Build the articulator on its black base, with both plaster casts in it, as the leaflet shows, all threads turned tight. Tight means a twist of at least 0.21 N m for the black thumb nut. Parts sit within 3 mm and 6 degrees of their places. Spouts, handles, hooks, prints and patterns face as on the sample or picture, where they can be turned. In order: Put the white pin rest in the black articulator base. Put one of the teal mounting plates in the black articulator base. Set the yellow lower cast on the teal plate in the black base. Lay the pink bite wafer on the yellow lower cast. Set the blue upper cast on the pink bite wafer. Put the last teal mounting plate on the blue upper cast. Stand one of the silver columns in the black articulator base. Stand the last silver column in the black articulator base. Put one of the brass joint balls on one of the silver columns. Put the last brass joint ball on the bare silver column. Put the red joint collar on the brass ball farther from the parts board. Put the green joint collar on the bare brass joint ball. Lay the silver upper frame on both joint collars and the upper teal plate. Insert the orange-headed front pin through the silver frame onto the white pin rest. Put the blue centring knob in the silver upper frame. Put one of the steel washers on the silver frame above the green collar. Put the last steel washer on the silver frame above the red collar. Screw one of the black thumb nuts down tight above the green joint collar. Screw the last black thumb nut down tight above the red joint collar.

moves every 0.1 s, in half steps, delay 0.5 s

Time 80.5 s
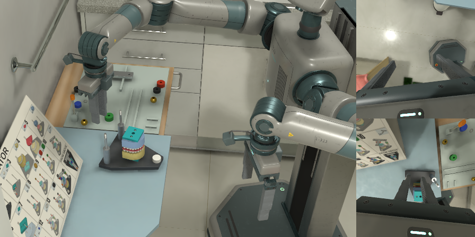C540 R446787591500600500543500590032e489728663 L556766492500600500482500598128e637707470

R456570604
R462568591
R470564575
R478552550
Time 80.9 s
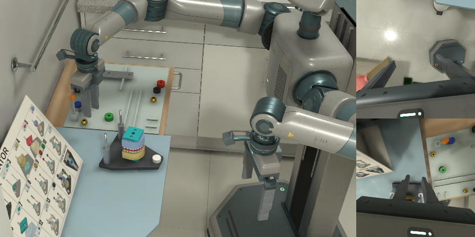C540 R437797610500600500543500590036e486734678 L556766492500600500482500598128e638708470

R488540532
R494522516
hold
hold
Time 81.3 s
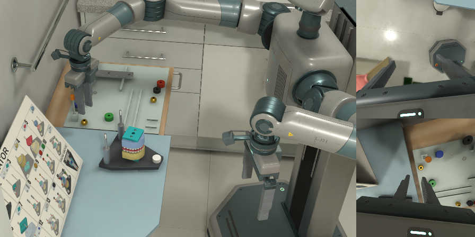C540 R430809626501600500543500590036e486741690 L555766492500600500482500598128e638708470

hold
R502522501
R502544501
R502562501
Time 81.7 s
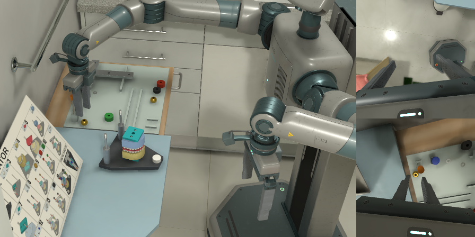C540 R427815632501600500543500590036e486745694 L556766492500600500482500598128e638708470

R502560501
R502550501
R503538503
R503522503
hold
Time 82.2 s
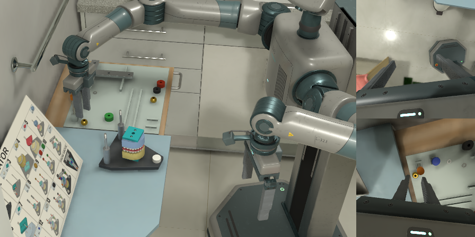C540 R427819632500600500543500590036e485747694 L556766492500600500482500598128e638708470

R500502503
hold
R502498501500500500464
hold
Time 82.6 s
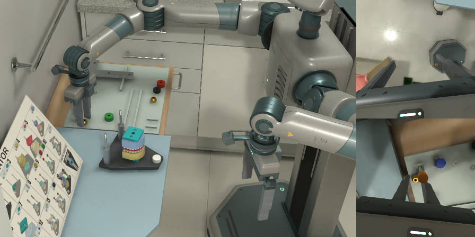C540 R427828632501600500543500590036e485752694 L555766492500600500482500598128e638708470

hold
hold
hold
hold
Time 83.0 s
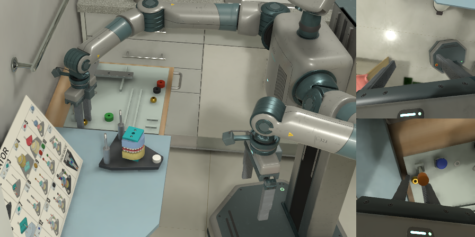C540 R427830632500600500543500590036e485753694 L556766492500600500482500598128e638708470

R504476501
R508452497
R523420485
R542400473
R559392461e503434497
R570392452
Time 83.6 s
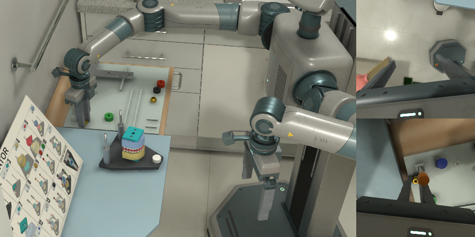C540 R427830632500600500543500590022e485753694 L556766492500600500482500598128e638708470

R580398447
R583404442
R589410439
R590416438
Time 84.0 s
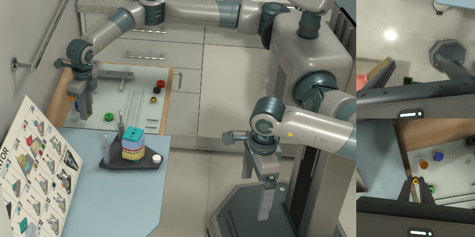C540 R431817628500600500543500590022e486747695 L555766492500600500482500598128e638708470

R588430441
R578446446
R561472460
R543492471
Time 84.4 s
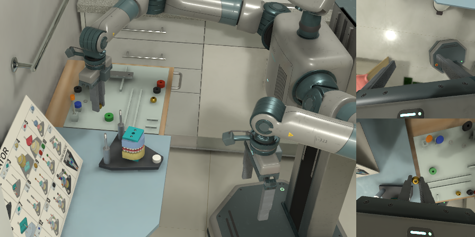C540 R444800619500600500543500590022e486736694 L556766492500600500482500598128e638708470

R524504487
hold
hold
hold
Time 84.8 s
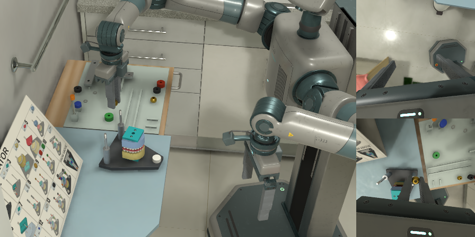C540 R459788609500600500543500590022e487729689 L556766492500600500482500598128e638707470

hold
R500500503
R500504503
R500510503
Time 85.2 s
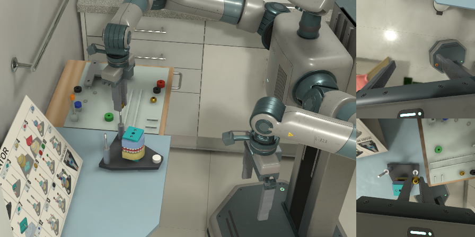C540 R463789606500600500543500590022e487728687 L555766492500600500482500598128e637707470

R500514503
R502518501
R502518501
R502518501
R503518503
R503518503
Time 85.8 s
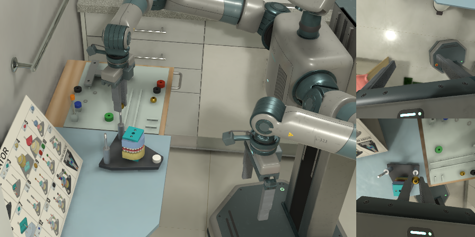C540 R462790606500600500543500590022e487729687 L556766492500600500482500598128e638707470

R502516504
R500510503
hold
hold
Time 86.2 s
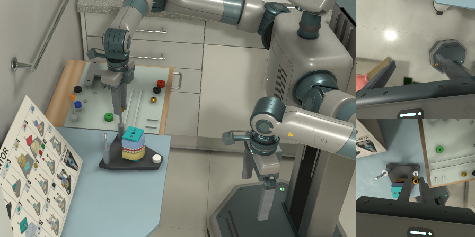C540 R462793606500600500543500590022e487730687 L556766492500600500482500598128e638707470

R500498503
R500496503
R499498502
R502500501
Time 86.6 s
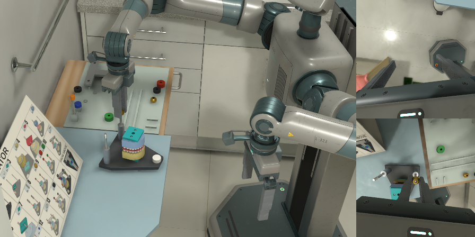C540 R462796606500600500543500590022e487732688 L556766492500600500482500598128e638707470

hold
hold
hold
hold
R500516503
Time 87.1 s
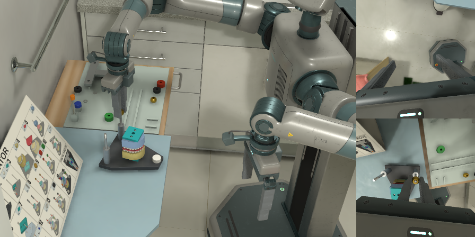C540 R462796606501600500543500590022e487732687 L555767492500600500482500598128e637707470

R503532503
R503546503
R503546503
R503540503
R502530501
